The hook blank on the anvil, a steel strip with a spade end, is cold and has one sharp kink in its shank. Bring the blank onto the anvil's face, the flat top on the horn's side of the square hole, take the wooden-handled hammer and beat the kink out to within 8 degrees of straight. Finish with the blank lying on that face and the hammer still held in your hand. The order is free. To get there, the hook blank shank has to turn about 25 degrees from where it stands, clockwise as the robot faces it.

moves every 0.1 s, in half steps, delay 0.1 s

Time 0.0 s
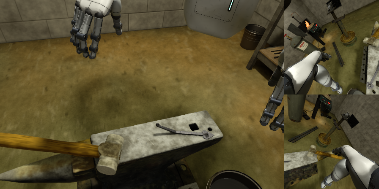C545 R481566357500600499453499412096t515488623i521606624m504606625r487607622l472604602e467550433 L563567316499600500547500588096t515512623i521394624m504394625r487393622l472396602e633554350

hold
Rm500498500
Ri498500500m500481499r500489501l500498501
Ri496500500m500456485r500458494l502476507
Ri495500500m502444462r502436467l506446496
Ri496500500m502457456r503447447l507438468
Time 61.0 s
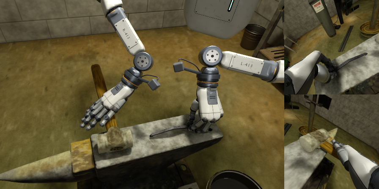C545 R485640352502597475410491457027t555604574i526641600m504653602r483645598l460623586e475557420 L546631345480598499473496596005t514468624i524449626m505449624r490457556l478458551e617585361

Ri500501499l500499501
Rt504498501i499488509m500495504r500499501l500499502
Rt501499501i498465514m500474516r501486511l501494506
Rt505496503i497448507m500448515r502461517l504477513
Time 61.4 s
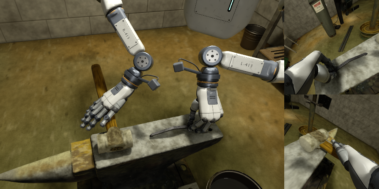C545 R485640352502597475410491458019t558603575i525628610m504646609r483642601l460621588e475557420 L546631345480598499473496596005t514468624i524449626m505449624r490457556l478458551e617585361

Rt505495503i498455497m500447506r503446509l506459510
Rt504496503i499473491m501458494r503451497l506456499
Rr502472493l504471494
Rt502498501m500490496l502486493
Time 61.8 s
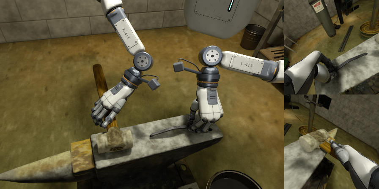C545 R485640352502597475410491458000t562599577i523581606m505588613r487583608l467573594e475557420 L546631345480598499473496596005t514468624i524449626m505449624r490457556l478458551e617585361

Rt501497503i500499499r500496498l501493496
Rt503496503i500487492m500484492r501484491l501496497
Rm500485492l500499500
Rt502498501i499487493m500486492r501487492
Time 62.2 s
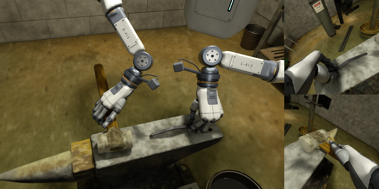C545 R485639352502597474410491458000t563597579i523571599m505573606r488568600l469567590e475557420 L546631345480598499473496596005t514468624i524449626m505449624r490457556l478458551e617585361

Ri499489491m500489490r500489490
Ri500500501m500490490r500491490l500501500
Rm500491489r500492489
Rt501498502m500493489r500493489
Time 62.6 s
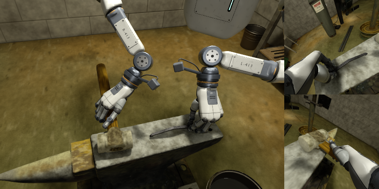C545 R485640352503597474410491458000t563597578i522566598m505561594r488557589l468569591e475557420 L546631345480598499473496596005t514468624i524449626m505449624r490457556l478458551e617585361

Rm500494489r500494489
Ri500498498m500499499r500499499l501495496
R500500500502500499500i500497498m500499499r500499499
Ri500496497m500499498r500499498l500495497
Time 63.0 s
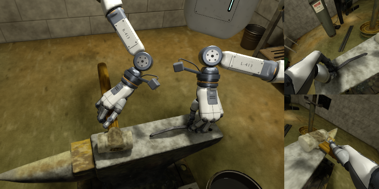C545 R485640352503596474410491458000t564597577i523567597m505557589r488553584l469565588e475557420 L546631345480598499473496596005t514468624i524449626m505449624r490457556l478458551e617585361

Ri500496496m500498497r500499497l500496498
Ri500495496m500498496r500498497l500496498
Ri500495496m500498496r500498497l501496497
Ri500496496m500498496l501497497
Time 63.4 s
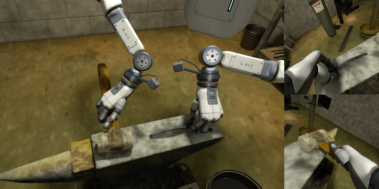C545 R485640352503596474410491458000t565597577i523562594m505555587r488551582l469560585e475557421 L546631345480598499473496596005t514468624i524449626m505449624r490457556l478458551e617585361

Ri499497496r500499497
Ri499497497m500498496r500499497l500498499
Ri500497497r500499497l500498499
Ri500497497m500498496
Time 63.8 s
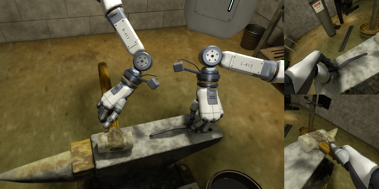C545 R485640352503596473410491458000t565597577i522559592m505553586r488550580l470558583e475557421 L546631345480598499473496596005t514468624i524449626m505449624r490457556l478458551e617585361

Ri500497497r500499497
Ri500497497m500498496r500499497l500499499
Ri500497497r500499497
Ri500497497m500498496r500499497l500499499
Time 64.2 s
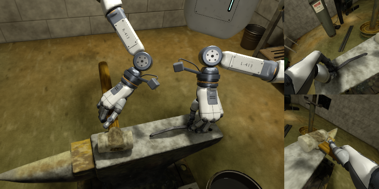C545 R485640352503596473410491458000t566596577i522557591m505552585r488548579l470556582e475557421 L546631345480598499473496596005t514468624i524449626m505449624r490457556l478458551e617585361

Ri500497497r500499497l500499499
Ri500497497m500498496r500499497
Ri500497497r500499497l500499499
Rr500499497l500499499
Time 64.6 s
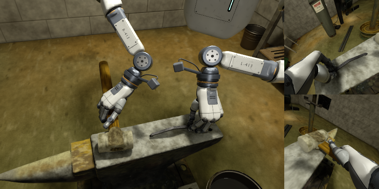C545 R485640352503596473410491458000t566596577i522555590m505551584r488547578l470555581e475557421 L546631345480598499473496596005t514468624i524449626m505449624r490457556l478458551e617585361

R503498501504500492500i500497497m500498496
R506494500502502480500r500499497l500499499
R508492497502502474500i500497497l500499499
R509488495502502474500r500499497
